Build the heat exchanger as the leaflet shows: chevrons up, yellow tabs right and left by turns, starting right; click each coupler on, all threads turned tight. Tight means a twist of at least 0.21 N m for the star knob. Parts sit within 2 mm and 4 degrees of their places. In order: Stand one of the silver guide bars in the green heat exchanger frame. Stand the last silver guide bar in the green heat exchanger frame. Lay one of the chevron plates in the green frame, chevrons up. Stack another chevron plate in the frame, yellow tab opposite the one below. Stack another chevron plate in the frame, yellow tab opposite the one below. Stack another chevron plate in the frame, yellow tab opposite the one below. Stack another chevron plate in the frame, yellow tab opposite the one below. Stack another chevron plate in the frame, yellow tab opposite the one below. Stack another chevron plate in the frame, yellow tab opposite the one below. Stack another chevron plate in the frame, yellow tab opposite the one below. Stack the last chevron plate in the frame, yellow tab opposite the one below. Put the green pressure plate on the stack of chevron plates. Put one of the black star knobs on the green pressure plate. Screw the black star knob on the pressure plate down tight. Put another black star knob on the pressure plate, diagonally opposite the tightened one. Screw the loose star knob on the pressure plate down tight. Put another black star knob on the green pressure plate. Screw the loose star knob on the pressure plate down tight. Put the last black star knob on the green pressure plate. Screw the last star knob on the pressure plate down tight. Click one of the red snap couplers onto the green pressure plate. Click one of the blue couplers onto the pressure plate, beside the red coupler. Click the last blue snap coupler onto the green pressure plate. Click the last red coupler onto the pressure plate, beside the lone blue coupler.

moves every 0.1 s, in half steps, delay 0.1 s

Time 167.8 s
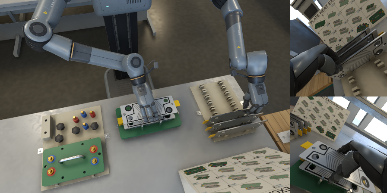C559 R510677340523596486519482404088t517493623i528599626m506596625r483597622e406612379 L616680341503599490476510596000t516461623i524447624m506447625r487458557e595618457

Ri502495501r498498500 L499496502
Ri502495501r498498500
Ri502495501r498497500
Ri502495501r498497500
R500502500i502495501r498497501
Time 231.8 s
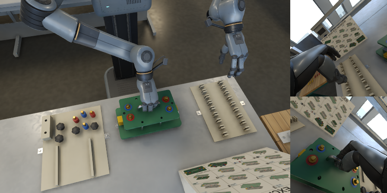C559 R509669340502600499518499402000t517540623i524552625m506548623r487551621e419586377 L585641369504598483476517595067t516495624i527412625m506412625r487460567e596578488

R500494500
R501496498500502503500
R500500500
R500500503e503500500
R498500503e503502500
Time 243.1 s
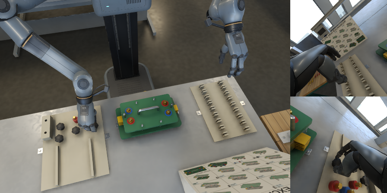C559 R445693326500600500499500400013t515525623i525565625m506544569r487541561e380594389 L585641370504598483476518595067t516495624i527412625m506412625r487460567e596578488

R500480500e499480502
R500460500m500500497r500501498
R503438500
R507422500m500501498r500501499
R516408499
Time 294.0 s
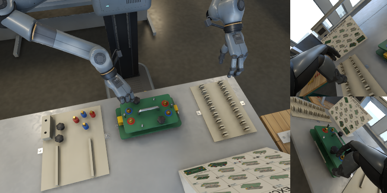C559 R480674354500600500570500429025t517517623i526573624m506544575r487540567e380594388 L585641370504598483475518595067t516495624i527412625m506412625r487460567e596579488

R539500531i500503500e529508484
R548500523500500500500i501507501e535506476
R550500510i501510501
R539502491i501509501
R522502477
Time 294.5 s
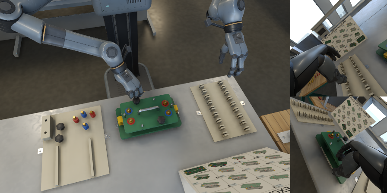C559 R490674359500600500570500428026t517517624i526575625m506544575r487540567e386596385 L585641370504598483475518595067t516495624i527412625m506412625r487460567e596579488

R498500469i500500501
R475498466i500498500
R460498470
R447500473i500494499
R447502491i499489499 L496498499
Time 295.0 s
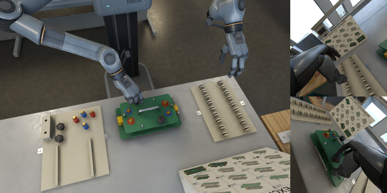C559 R487674351500600500570500429031t517517623i527585625m506544575r487540567e387595384 L586642370504598483475518595067t516495624i527412625m506412625r487460567e596579488

R454500508i499486499
R478500526i499488499
R502500534i499492499
R525500534i500501500e514500491 L504502501
R539500531i500505501e528506483
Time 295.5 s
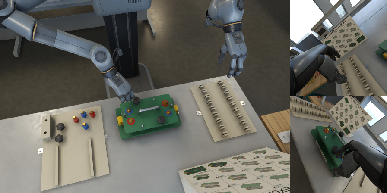C559 R481675355500600500570500428023t517517624i526569624m506544575r487540567e380595389 L584641370504598483476518595067t516495624i527412625m506412625r487460567e596579488

R548502523i501508502e536514479
R550502510i501510502e541514475 L502500501
R539502491i501510501
R522500477
R497500470i500500499 L498500499
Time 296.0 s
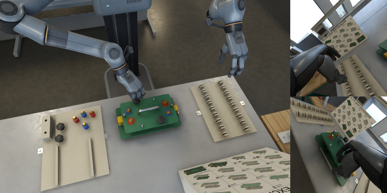C559 R492675358500600500570500428027t517517624i526578625m506544575r487540567e388597384 L585641370504598483475518595067t516495624i527412625m506412625r487460567e596578488

R475498466i500497500
R460500470
R449500475i499494500
R447502491i499489499 L496500499
R454502508i499487499
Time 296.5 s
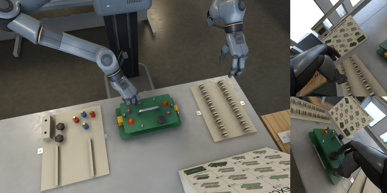C559 R485675350500600500570500429031t517517623i527584626m506544575r487540567e385595385 L586642370504598483475517595067t516495624i527412625m506412625r487460567e596578488

R478502526i499488499
R501500536i499493499
R525500534i500501500e512504491 L504500501
R540500530i500504500e526508482
R548500523i501508501e535508476
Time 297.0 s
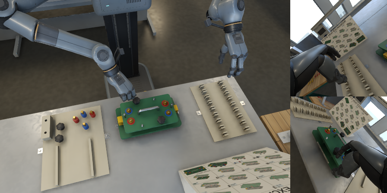C559 R483675357500600500569500428022t517517624i525567624m506544575r487540567e381595388 L585641370504598483475518595067t516495624i527412625m506412625r487460567e596579488

R550502510i501511502 L502500501
R540502493i501510502
R521502478i501507501
R495500469i500499500 L497500498
R475498466
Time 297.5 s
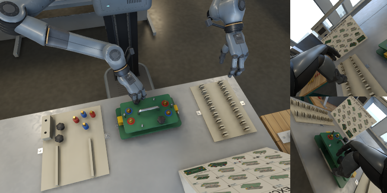C559 R492675356500600500570500428028t517517624i526579626m506544575r487540567e389597383 L585642370504598483475518595067t516495624i527412625m506412625r487460567e596578488

R461498469
R449500475i500494499 L500500500
R447502491i499489499
R454502508i499487499 L494498501
R478500526i499488499
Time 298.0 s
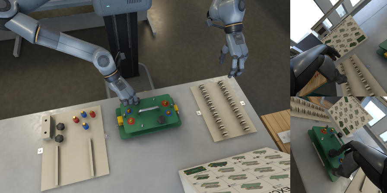C559 R482675350500600500570500428028t517517623i526579625m506544575r487540567e383595387 L585642369504598483475517595067t516495624i527412625m506412625r487460567e596579488

R501498536i499493499e495496504 L500498503
R525500534i500501500
R540502530i500504500
R548502523i501508501 L501500498
R550502510i501511502 L503502500
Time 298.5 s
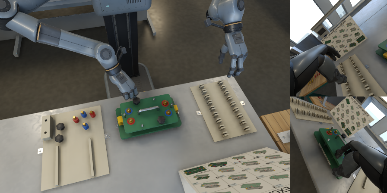C559 R485675359500600500570500428022t517517624i525568624m506544575r487540567e382595387 L584641370504598483476518595067t516495624i527412625m506412625r487460567e596579488

R540502493i501510502 L504502501
R522500477i501507501
R495500469i500499500 L498500499
R475500466 L496498499
R460500470
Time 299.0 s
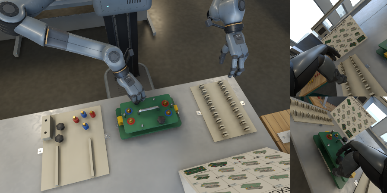C559 R491675355500600500570500429028t517517623i526579626m506544575r487540567e389597383 L585642370504598483475518595067t516495624i527412625m506412625r487460567e596579488

R449500475i500494499e467480518
R447502491i499490499
R456502509i499487499 L494498501
R477500528i499489499
R501500536i499492499
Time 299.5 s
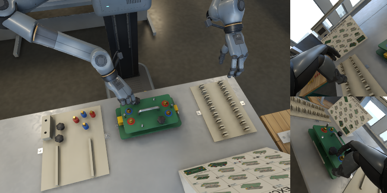C559 R480675352500600500570500428026t517517623i526575625m506544575r487540567e381594388 L584642369504598483475518595067t516495624i527412625m506412625r487460567e596579488

R525500534i500500499 L504500501
R540500530i500504500
R548500523i501508501
R549502511i501511502 L502502501
R536502502i501510502
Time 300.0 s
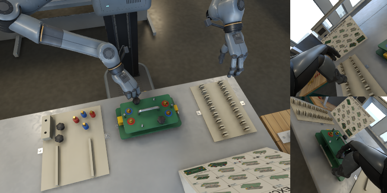C559 R488675359500600500570500428024t517517624i526571624m506544575r487540567e384597386 L585641370504598483475518595067t516495624i527412625m506412625r487460567e596579488

hold
Ri500499500 L498498499
hold
Ri500497500
hold
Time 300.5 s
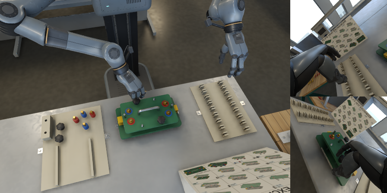C559 R491675359500600500570500428027t517517623i526577625m506544575r487540567e388598384 L585641370504598483475518595067t516495624i527412625m506412625r487460567e596579488

R501500496i500499500
R505500484
R502500474e508492496
R488500466e497488500
R471500466e481488508
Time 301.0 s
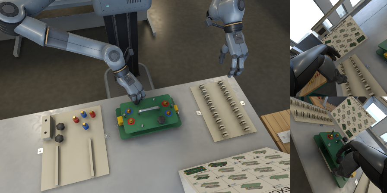C559 R491675356500600500570500429026t517517623i526575625m506544575r487540567e389597383 L585641370504598483475518595067t516495624i527412625m506412625r487460567e596579488

R453502470e468488516
R444502481
R448502499i499489499 L493498500
R464502518i499487499
R489502532i499487499
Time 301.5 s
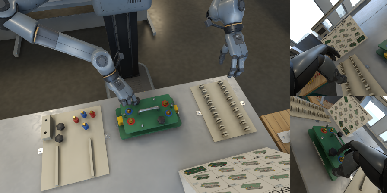C559 R481675351500600500570500428029t517517623i527580625m506544575r487540567e382594387 L585642369504598483475517595067t516495624i527412625m506412625r487460567e596579488

R515500536i500496500 L503500502
R532500534i500502500
R546500532i501506501
R554502521i501510501 L503500502
R552502504i501513502e542504477 L506502502
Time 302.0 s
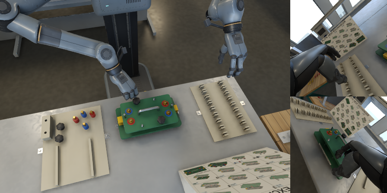C559 R486675359500600500569500428022t517517624i525567624m506544575r487540567e383597387 L584641369504598483476518595067t516495624i527412625m506412625r487460567e596579488

R534502485i501507501
R509500474i500501500
R484500468i500497500 L494496498
R465498467
R456500472
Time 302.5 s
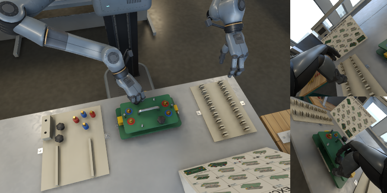C559 R491676354500600501571500429028t517517623i526579625m506544575r487540567e389597383 L585641370504598483475518595067t516495624i527412625m506412625r487460567e596579488

R442502474
R443502490i499488499 L495498496
R453504510i498483498 L490496497
R476504529i498478498
R509498539i499488498 L498498503
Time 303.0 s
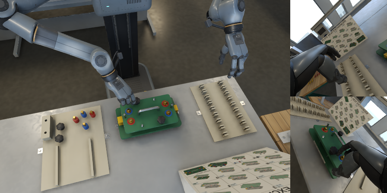C559 R480676352500600500570500428026t517517623i526576624m506544575r487540567e381595388 L584642369504598483475517595067t516495624i527412625m506412625r487460567e596579488

R537498535i500499500 L506502505
R550500527i500505501e535510476 L509504504
R552502517i501509502e544508475
R543502499i501510502
R528502483
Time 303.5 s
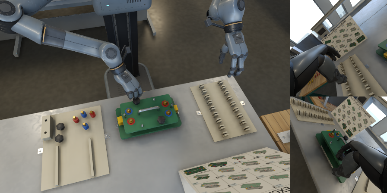C559 R490675359500600500570500428025t517517624i526573625m506544575r487540567e385597385 L585641370504598483476518595067t516495624i527412625m506412625r487460567e596578488

R507502473i500501500
R485498469 L498498499
R479498467t500498500i500501500
R500500473
R515502476499488502500t500499500i500498500
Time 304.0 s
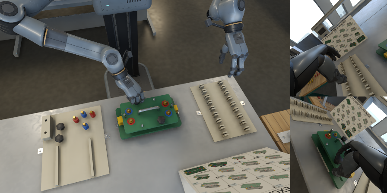C559 R490676352500600500570500429029t517516624i526579625m506544575r487540567e388597384 L585641370504598483475518595067t516495624i527412625m506412625r487460567e596578488

R516502489500452500500
R507500498500424500500e519436494
R501496498501428498500
R500494497501444498500e540432493
R501496496500454500500e532462494
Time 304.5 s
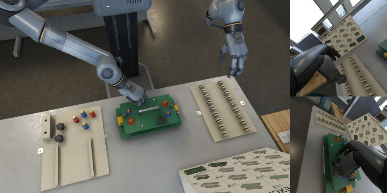C559 R493676350500600501595500469028t517516623i526577625m506544575r487540567e394587382 L585641370504598483475518595067t516495624i527412625m506412625r487460567e596579488

R502500497499456502500e515506494
R502502501500452500500e496544495
R500502503502440501500e491580496
R500500503502428501500e506594495
R502500501502418501500
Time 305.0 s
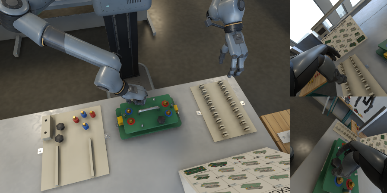C559 R493676350499600500599501517028t517516623i526577625m506544575r487540567e397591380 L585641370504598483475518595067t516495624i527412625m506412625r487460567e596579488

R504500501501406498500
R503500502501412498500
R502500501502450501500
R500500500500484503500
hold
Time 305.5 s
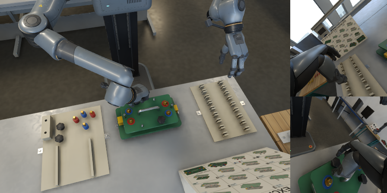C559 R494676350500600501569499572028t517516623i526577625m506544575r487540567e409605377 L585642370504598483475517595067t516495624i527412625m506412625r487460567e596578488

hold
hold
hold
hold
hold
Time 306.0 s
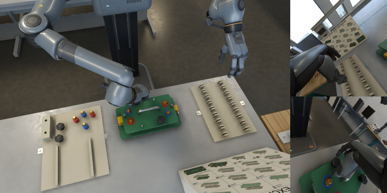C559 R494676350500600500569500572028t517516623i526577625m506544575r487540567e410605377 L585642370504598483475518595067t516495624i527412625m506412625r487460567e596578488

R497500500498504499500
R496500499498508499500t500503500i500497500
R497500500500506500500t500505500i500495500
Ri500495500
Rt500504500i500494500
